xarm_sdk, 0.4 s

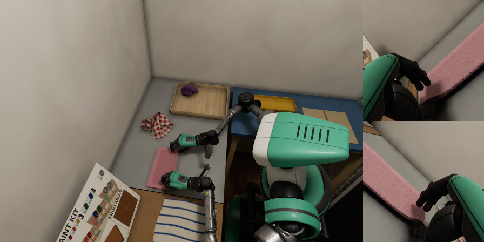R 592 -149 825, 52 1 -85, 84 18 51, 27, tips 15 26 124, 24 68 125, 7 68 125, -10 40 66, -21 40 58. L 588 53 827, 54 0 -84, -83 16 -53, 28, tips 15 -25 124, 23 -68 125, 6 -68 125, -10 -41 64, -21 -39 59. Base. Camera 415 575 1861, 14 -67 -73, -98 -20 0
right.set_servo_cartesian([591.7, -148.8, 825.2, 148.9, 5.2, 99.2])
right.set_gripper_position(240)
right.move_thumb(14.8, 25.9, 123.9)
right.move_index(23.7, 68.0, 125.1)
right.move_middle(6.7, 67.9, 125.0)
right.move_ring(-9.9, 40.3, 65.8)
right.move_little(-21.5, 39.6, 58.4)
left.set_servo_cartesian([588.3, 52.8, 826.9, -147.9, 4.8, -97.8])
left.set_gripper_position(245)
left.move_thumb(15.3, -25.1, 123.8)
left.move_index(23.3, -67.7, 125.2)
left.move_middle(6.5, -67.8, 125.1)
left.move_ring(-10.0, -40.9, 64.4)
left.move_little(-21.4, -38.7, 59.4)
base.move(0.0, 0.0, 0.0)

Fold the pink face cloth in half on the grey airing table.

right.set_servo_cartesian([595.7, -148.3, 845.8, 153.6, 5.6, 99.8])
right.set_gripper_position(287)
right.move_thumb(14.9, 21.8, 124.8)
right.move_index(23.6, 70.2, 125.1)
right.move_middle(6.7, 70.4, 125.0)
right.move_ring(-9.9, 40.3, 65.4)
right.move_little(-21.5, 39.6, 59.3)
left.set_servo_cartesian([591.4, 53.0, 847.6, -153.2, 5.1, -98.5])
left.set_gripper_position(276)
left.move_thumb(15.3, -23.0, 123.8)
left.move_index(23.3, -70.6, 125.2)
left.move_middle(6.5, -70.6, 125.1)
left.move_ring(-10.0, -39.9, 65.7)
left.move_little(-20.8, -38.8, 59.1)
base.move(0.1, 0.0, 0.0)
